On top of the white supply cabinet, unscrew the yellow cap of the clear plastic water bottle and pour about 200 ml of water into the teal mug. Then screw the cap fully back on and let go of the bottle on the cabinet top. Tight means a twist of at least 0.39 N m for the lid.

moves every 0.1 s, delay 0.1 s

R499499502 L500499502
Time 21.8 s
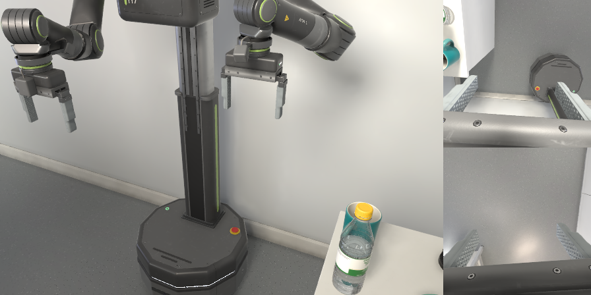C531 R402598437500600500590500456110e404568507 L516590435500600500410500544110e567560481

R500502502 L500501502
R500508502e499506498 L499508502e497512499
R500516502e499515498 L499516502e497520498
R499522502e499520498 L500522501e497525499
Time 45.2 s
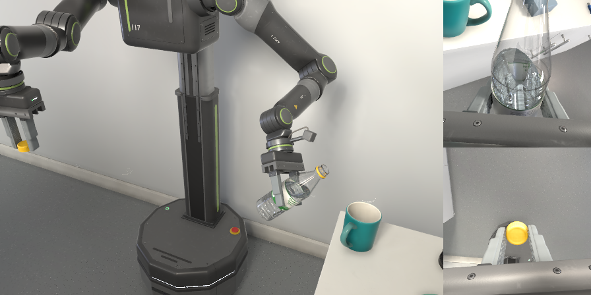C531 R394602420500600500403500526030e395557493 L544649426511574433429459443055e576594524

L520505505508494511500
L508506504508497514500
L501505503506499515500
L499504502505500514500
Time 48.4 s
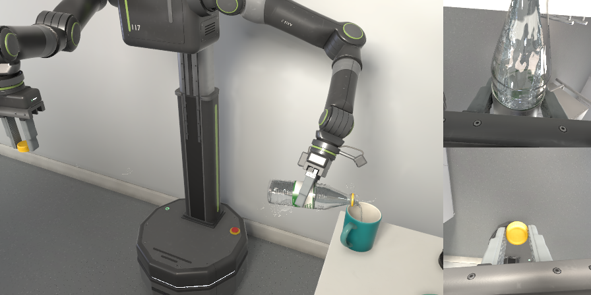C531 R394602420500600500403500526030e394557493 L547649427460581457466443425055e587572515

L499496502501500502500
hold
L500496502500500501500
L499496502500500501500
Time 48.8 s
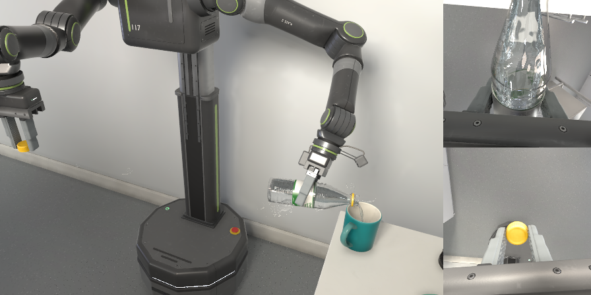C531 R394602420500600500403500526030e394557493 L547649427458580457468443424055e587572515

L499496502500500502500
L499496501
L500496501501500501500
L499496502501500501500
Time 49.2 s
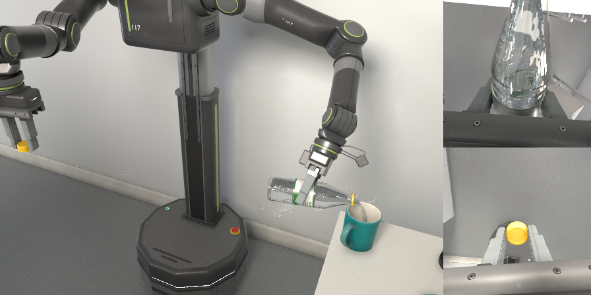C531 R394602420500600500403500526030e394557493 L547648427456580458469443424055e587571514

L499496502500500501500
L500496502500500501500
L500496502500500502500
L500496502
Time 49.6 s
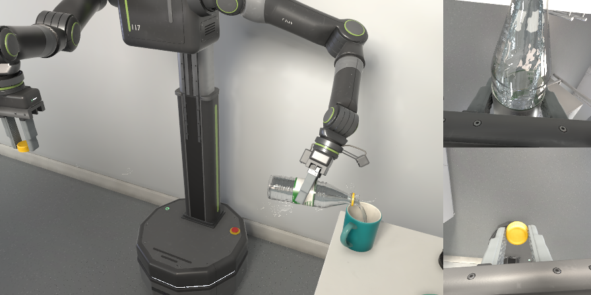C531 R394602420500600500403500526030e394557493 L546647427455579459470443424055e587570514

L500496502501500501500
L499497502501500501500
L499497501
L499496502500500501500
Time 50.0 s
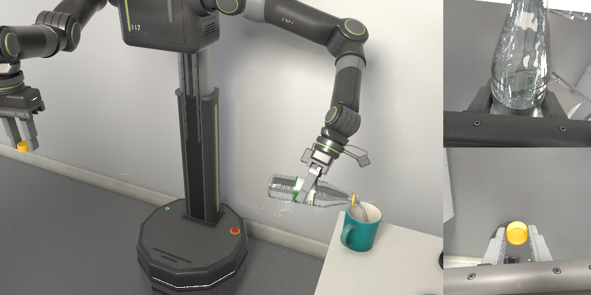C531 R394602420500600500403500526030e394557493 L546646427454579459471443423055e587570514

L500496502500500502500
L500497502
L499497502500500501500
L499496502
